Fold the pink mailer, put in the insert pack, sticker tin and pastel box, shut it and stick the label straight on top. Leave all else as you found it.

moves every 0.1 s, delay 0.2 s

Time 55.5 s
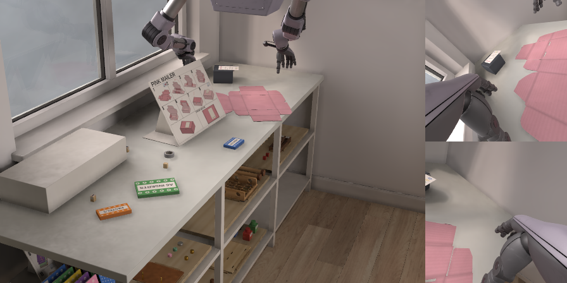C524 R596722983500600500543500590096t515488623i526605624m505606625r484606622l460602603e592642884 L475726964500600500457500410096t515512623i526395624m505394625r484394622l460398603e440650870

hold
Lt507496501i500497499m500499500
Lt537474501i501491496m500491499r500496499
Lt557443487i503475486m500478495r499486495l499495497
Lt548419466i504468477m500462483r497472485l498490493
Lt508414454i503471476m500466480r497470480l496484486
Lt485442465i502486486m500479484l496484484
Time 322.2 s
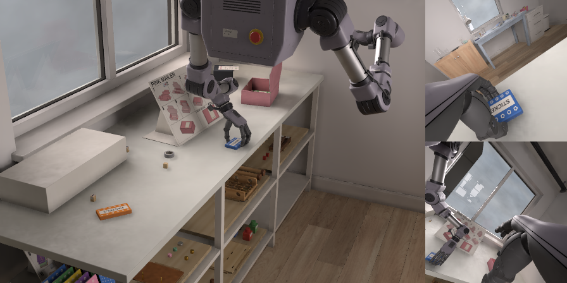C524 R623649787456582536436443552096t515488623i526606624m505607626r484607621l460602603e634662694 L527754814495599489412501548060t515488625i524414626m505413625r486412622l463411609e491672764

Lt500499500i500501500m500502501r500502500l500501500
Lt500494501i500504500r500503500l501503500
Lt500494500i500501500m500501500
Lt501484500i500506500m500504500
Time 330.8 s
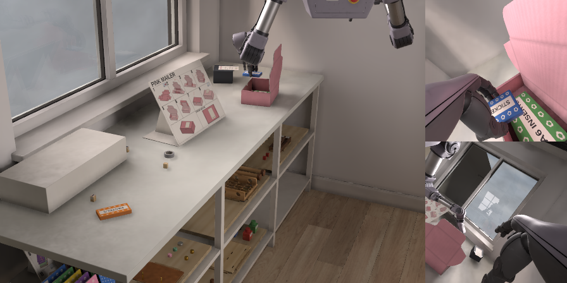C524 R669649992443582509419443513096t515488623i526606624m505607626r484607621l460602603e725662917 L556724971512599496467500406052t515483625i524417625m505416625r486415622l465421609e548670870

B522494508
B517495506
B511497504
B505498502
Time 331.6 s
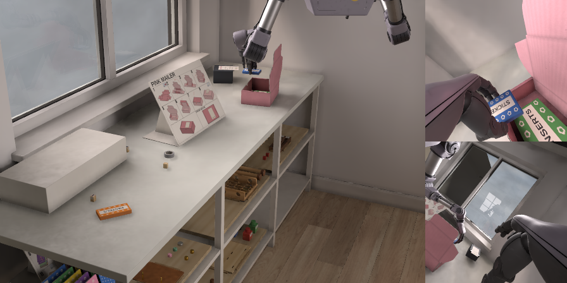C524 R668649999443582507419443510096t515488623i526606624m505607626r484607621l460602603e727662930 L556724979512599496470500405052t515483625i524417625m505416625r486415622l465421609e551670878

hold
L516510494
L531520489
L539528487
L530529490
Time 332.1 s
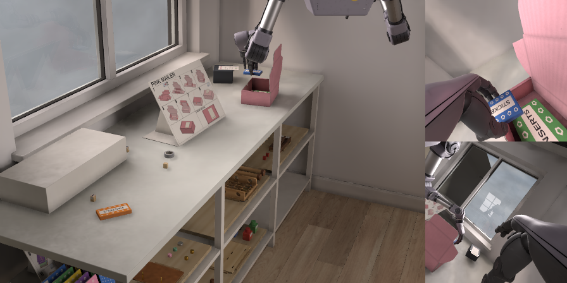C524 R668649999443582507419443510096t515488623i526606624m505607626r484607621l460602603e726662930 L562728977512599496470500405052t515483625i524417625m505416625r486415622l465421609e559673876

L517532494
L507535497
L500529500
L499522500
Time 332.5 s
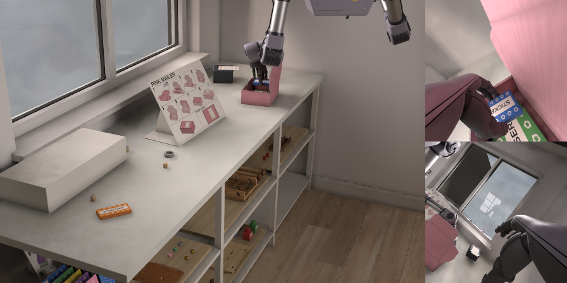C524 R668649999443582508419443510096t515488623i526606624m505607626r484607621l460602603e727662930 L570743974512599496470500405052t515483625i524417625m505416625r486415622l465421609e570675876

L500517500
L500515500t502469492i499519498r501506499
L500508500t501472493i499517498m500509499r501505499
L500503500t501480496i499513499m500506499r500504499
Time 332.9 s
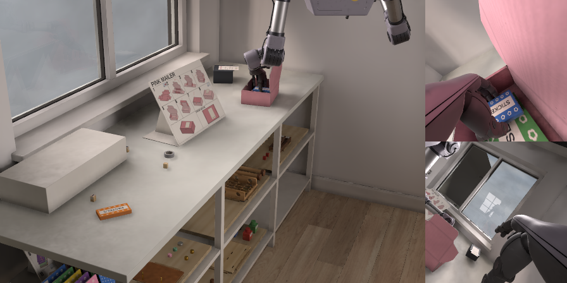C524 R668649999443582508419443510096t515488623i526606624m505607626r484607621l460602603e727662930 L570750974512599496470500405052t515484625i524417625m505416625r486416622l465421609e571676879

L500500500t500493499i500504500m500502500r500501500
Lt501500500i500499500m500499500r500500501
Lt501500500r500499501l500499500
Li500499500m500499500r500499500l500498500
Lt500499500i500499500m500499500r500499500
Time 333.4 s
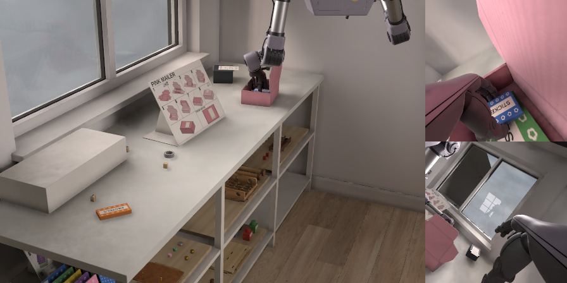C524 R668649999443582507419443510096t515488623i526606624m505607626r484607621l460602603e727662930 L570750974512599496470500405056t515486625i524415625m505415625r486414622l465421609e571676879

Lt500503500i500496500m500496500r500496500l499496500
Lt500508500i501493500m500494500r499494500l499493500
Lt500509500i500495500
Lt500505500i500499500m500496500r500499499
Lt500501500i500502500m500497500
L500499500i500503500r500502500
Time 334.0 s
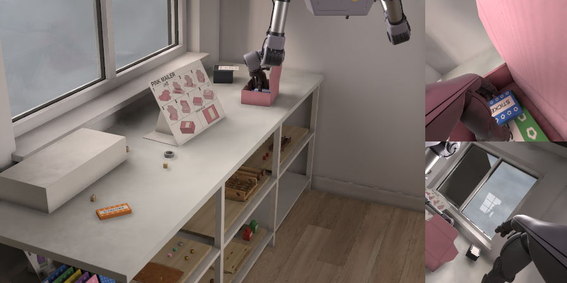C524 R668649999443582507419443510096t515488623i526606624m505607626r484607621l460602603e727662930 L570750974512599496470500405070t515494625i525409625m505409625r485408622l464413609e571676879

L500497500i500503500m500498500r500502500
L500488500i500503500r500503500
L500477500
L500462500i500501500m500501500
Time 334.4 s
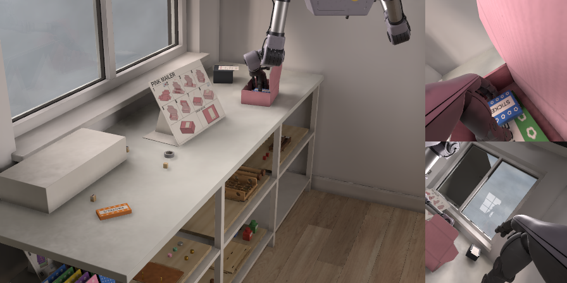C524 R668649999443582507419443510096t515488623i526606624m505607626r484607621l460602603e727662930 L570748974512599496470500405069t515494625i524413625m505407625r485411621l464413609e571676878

L499451501i500499500l500499500
L497446504500503500500m500505500
L495446509500507500500t500502500i500498500m500503500r500498500l500499500
L491447516500511500500i500498500m500502500l500499500
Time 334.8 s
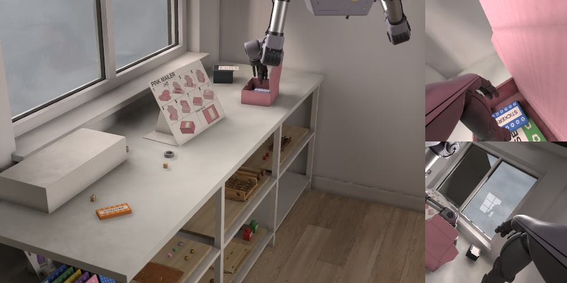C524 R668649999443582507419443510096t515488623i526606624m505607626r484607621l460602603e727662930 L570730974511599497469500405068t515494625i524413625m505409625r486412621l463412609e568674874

L489448520499514500500t500503500i500497500m500499500r500497500l500498499
L487449522499516500500
L487450522500517499500t500502500i500498500m500498500r500498500l499497499
L487449522500517499500t500503500i500498500m500498500r500498500
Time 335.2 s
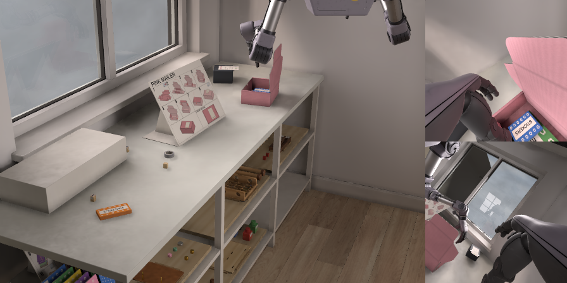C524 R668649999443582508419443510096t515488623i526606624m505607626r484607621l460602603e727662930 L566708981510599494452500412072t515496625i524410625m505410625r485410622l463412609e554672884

L487449522499517499500i500498500m500498500r500498500
L487450522499516500500t500503500i500497500m500497500r500497500l499497499
L487452521500515500500
L492469513500510500500
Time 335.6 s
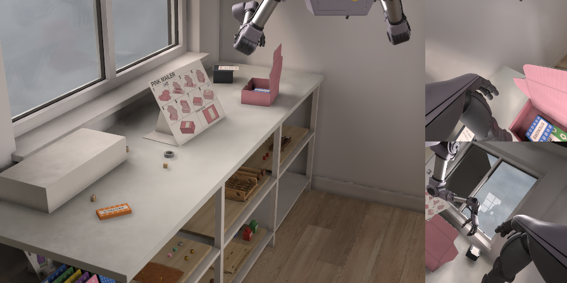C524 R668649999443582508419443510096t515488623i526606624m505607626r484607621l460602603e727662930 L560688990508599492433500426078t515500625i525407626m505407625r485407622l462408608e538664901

hold
hold
hold
hold
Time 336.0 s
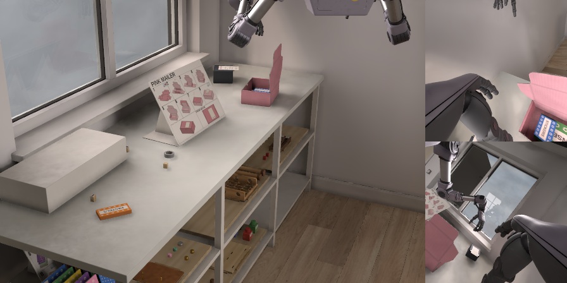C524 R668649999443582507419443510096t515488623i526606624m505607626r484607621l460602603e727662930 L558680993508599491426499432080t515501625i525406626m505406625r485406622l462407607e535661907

B499503502
B497507506
B494513512
B492518517
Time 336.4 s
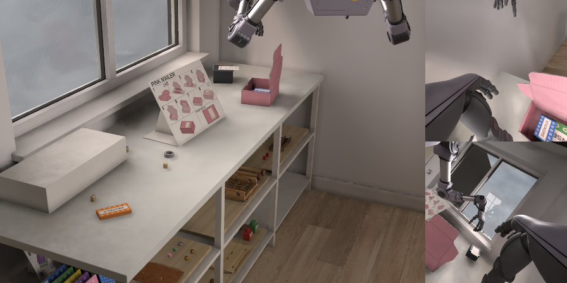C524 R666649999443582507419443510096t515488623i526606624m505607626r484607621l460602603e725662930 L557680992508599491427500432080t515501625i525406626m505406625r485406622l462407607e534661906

B490523522
B488528526
B485534531
B483539536
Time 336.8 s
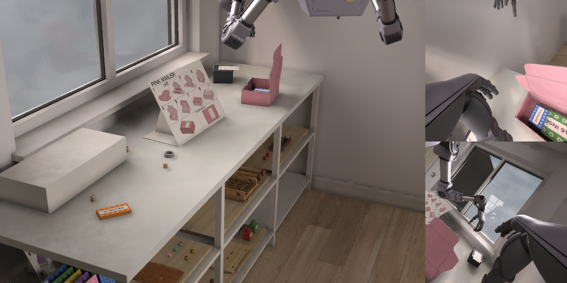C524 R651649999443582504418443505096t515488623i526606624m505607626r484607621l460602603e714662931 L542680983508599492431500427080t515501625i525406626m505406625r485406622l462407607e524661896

B481543540
B479546543
B477550547
B475554550
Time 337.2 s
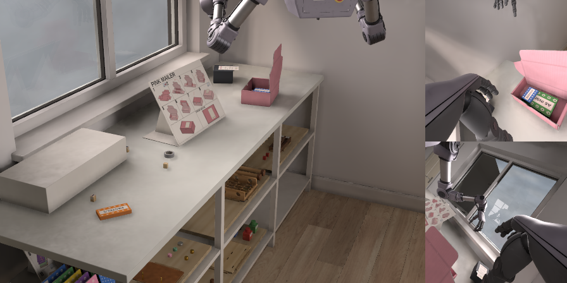C524 R621649992443582497418443496096t515488623i526606624m505607626r484607621l460602603e691662930 L514680963509599493440500420080t515501625i525406626m505406625r485406622l462407607e506661874

B473557554
B471561557
B470563560
B469565561
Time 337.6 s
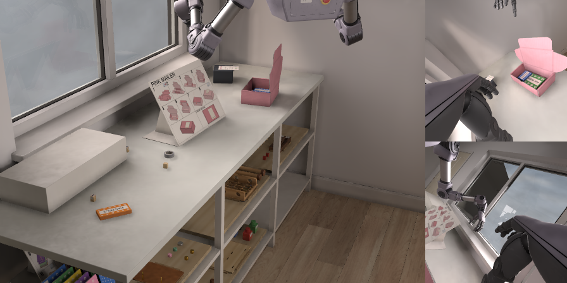C524 R582649976444582489420443484096t515488623i526606624m505607626r484607621l460602603e661662925 L481680931510599494452500412080t515501625i525406626m505406625r485406622l462407607e487661842

B468567563
B468568564
B467570566
L500500499500500500500 B467570567
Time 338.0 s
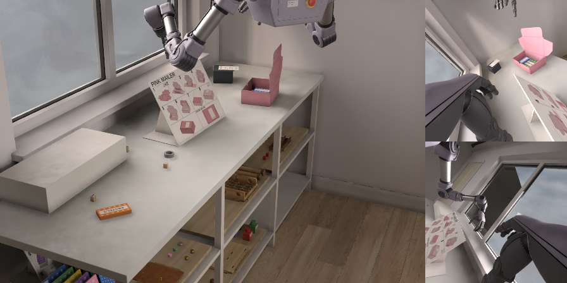C524 R535649945447582477425443468096t515488623i526606624m505607626r484607621l460602603e626662913 L445680880511599496471500404080t515501625i525406626m505406625r485406622l462407607e470661800

B465572568
B466571567
B466570566
B467569566
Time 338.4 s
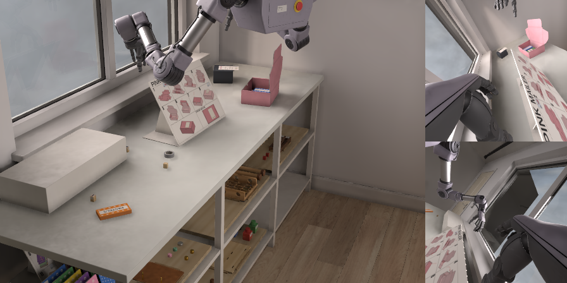C524 R501649912452582469431443455096t515488623i526606624m505607626r484607621l460602603e592662894 L424680833512599499488500401080t515501625i525406626m505406625r485406622l462407607e461661752

B467569565
B468569564
B469566562
B470563559
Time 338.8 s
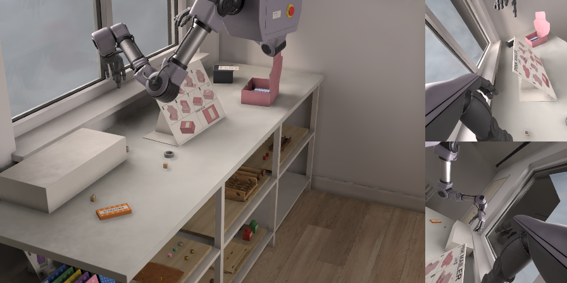C524 R470649871458582461441443443096t515488623i526606624m505607626r484607621l460602603e564662870 L409680779512599501506500400080t515501625i525406626m505406625r485406622l462407607e461661706

B471561557
B473558555
B475554551
B477549547
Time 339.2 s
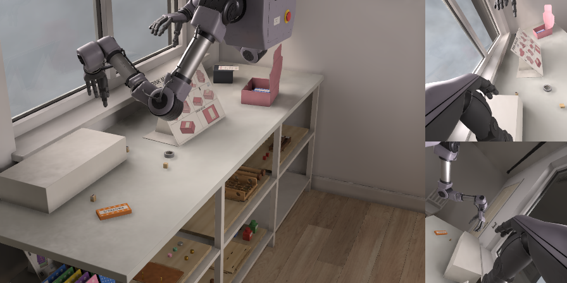C524 R451649829465582454451443435096t515488623i526606624m505607626r484607621l460602603e543662844 L405680729512599503523500403080t515501625i525406626m505406625r485406622l462407607e468661666

B478547544
B481542539
B483538535
B486533531
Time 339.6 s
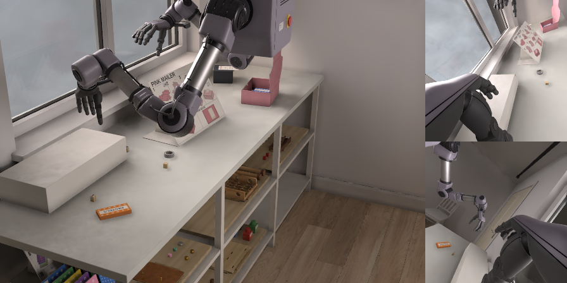C524 R440649796471582450459443429096t515488623i526606624m505607626r484607621l460602603e530662822 L408680691511599504535500406080t515501625i525406626m505406625r485406622l462407607e478661636

B488529527
B490523521
B492518517
B495512512
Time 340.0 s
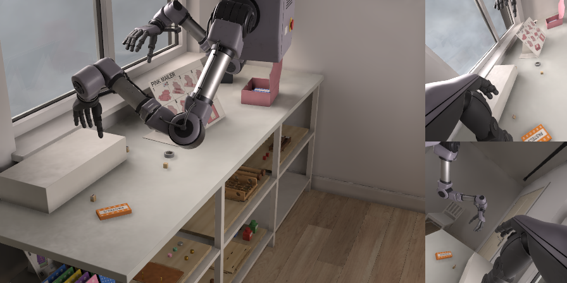C524 R436649775475582448465443426096t515488623i526606624m505607626r484607621l460602603e523662808 L412680667511599505542500409080t515501625i525406626m505406625r485406622l462407607e486661618

B497507507
hold
hold
hold
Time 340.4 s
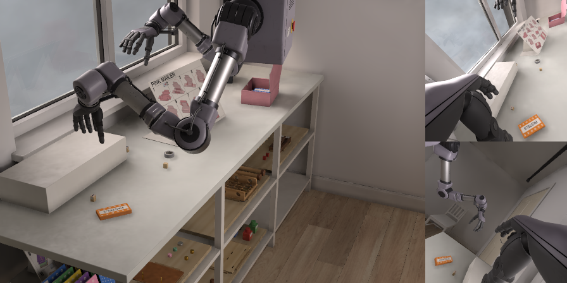C524 R435649769477582448467443425096t515488623i526606624m505607626r484607621l460602603e521662804 L413680661511599505544500410080t515501625i525406626m505406625r485406622l462407607e489661613

hold
hold
L502520503
L504541506
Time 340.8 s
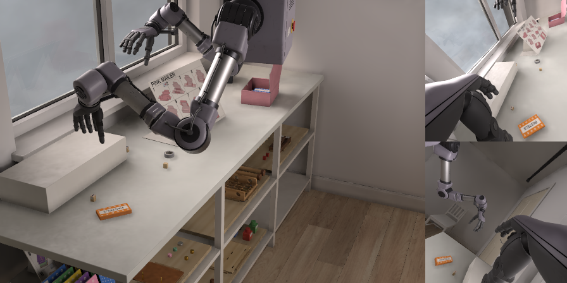C524 R435649769476582448467443425096t515488623i526606624m505607626r484607621l460602603e522662804 L413680661511599505544500410080t515501625i525406626m505406625r485406622l462407607e489661614

L506553508
L505551508
L505550507
L506551508
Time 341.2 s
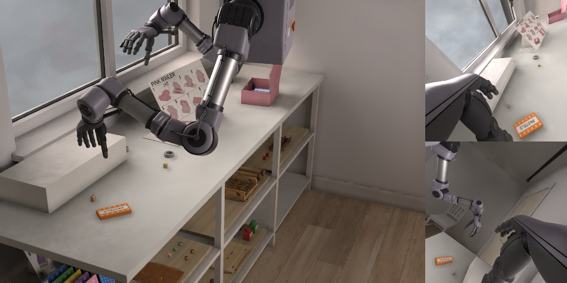C524 R435649769477582448467443425096t515488623i526606624m505607626r484607621l460602603e522662804 L415698664511599505544500410080t515501625i525406626m505406625r485406622l462407607e495667622

L505551508
L505551508
L505551507
L505550507
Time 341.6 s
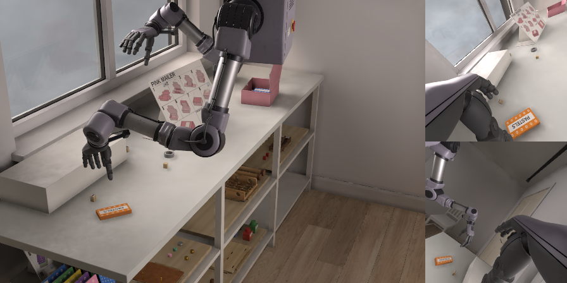C524 R435649769476582448467443425096t515488623i526606624m505607626r484607621l460602603e522662804 L417722667511599505544500410080t515501625i525406626m505406625r485406622l462407607e500672632

L505551508
L505548507
L503530504
L501510501
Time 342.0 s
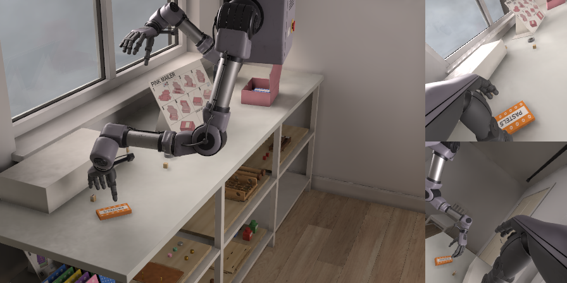C524 R435649769476582448467443425096t515488623i526606624m505607626r484607621l460602603e522662804 L419740670511599505544500410080t515501625i525406626m505406625r485406622l462407607e500674640

hold
L501500500500501500500
hold
hold
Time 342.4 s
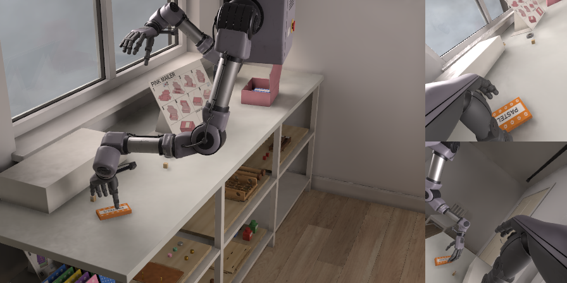C524 R435649769477582448467443425096t515488623i526606624m505607626r484607621l460602603e522662804 L420743670511599505544500410080t515501625i525406626m505406625r485406622l462407607e500674641

L499510500i500501500m500502500r500502500l500501501
L499520500t500498500m500501500r500503500l501503501
L500524500t501486501i500507501m500504500r500503500
L500520500t500499500i500502500m500503500r500502500l500499500
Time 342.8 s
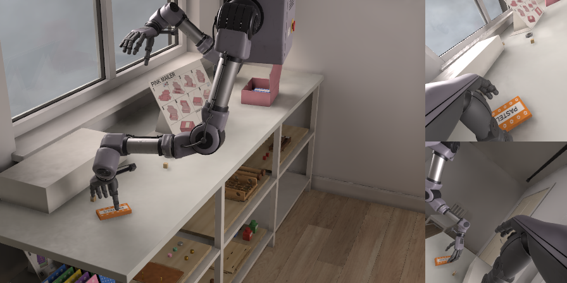C524 R435649769476582448467443425096t515488623i526606624m505607626r484607621l460602603e522662804 L419747670511599505543500410079t515500625i525407626m505407625r485407622l463408608e498674642

L500516500t500499500i500503500m500505500r500504500l500502501
L500511501t500501499i500502499m500503500l501503501
L500505500t500495500i500502500
Lt501482499i499508500m500504500
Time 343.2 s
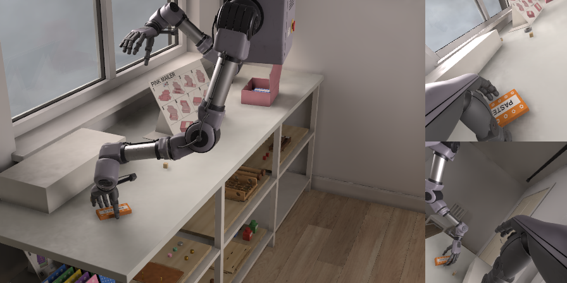C524 R435649769476582448467443425096t515488623i526606624m505607626r484607621l460602603e522662804 L419754670511599505543500410069t515495625i524411626m505412625r485412621l463411609e495673644

Lt500501500i500501500m500499501
Lt500504500m500502501r500502500l500502500
Lt499506500i500499500r500503500l500501500
Lt500499499i500502500m500502500r500502500l500502500
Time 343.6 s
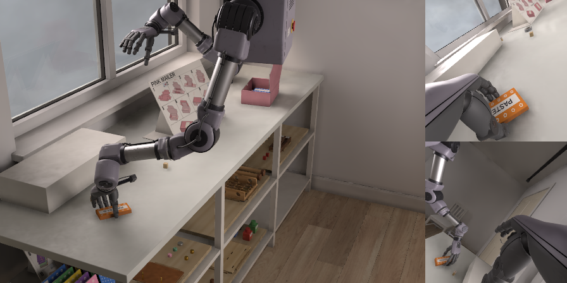C524 R435649769476582448467443425096t515488623i526606624m505607626r484607621l460602603e522662804 L419754670510599506543501410062t515491625i524414626m505413625r486413621l463413609e495673644

L501502499i500504500m500505500r500504500l501504500
Lt500498500i500502500m500502500
Lt500487499i499507499m500506499
Lt501480498i499511499m500508499r500503500l501503500
Lt502472494i499515498m500511499
Li499516498r501506500l501505500
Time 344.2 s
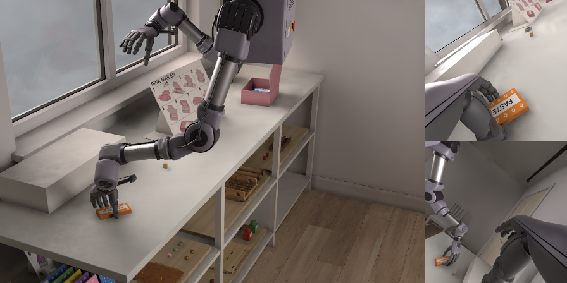C524 R435649769476582448467443425096t515488623i526606624m505607626r484607621l460602603e522662804 L419754670510599506543501410051t515484624i524420625m505416624r486418621l465418609e495673644

Lt503473493i499518497m500508499r500505500
Lt503470492i498522497m500511499l501503500
Lt503469491i498522496m500512499r500505499
L501502499t503468491
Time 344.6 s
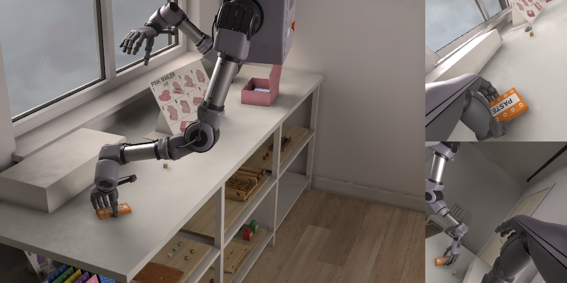C524 R435649769476582448467443425096t515488623i526606624m505607626r484607621l460602603e522662804 L419754670510599506543500410047t515481624i523420625m505420625r486420622l466423609e495673644

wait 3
L502498498
L502494498
L501488499
L499482501t504467490m500509498l500502500
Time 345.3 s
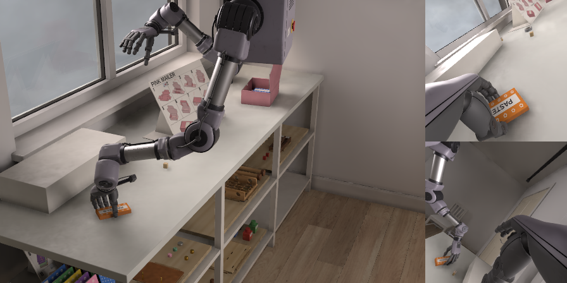C524 R435649769477582448467443425096t515488623i526606624m505607626r484607621l460602603e522662804 L420753670511599505543500410046t515482624i523421625m505421625r486421621l466423609e496673643

L499472500
L500463498500498500500
L502455493500494500500
L505454486500490499500
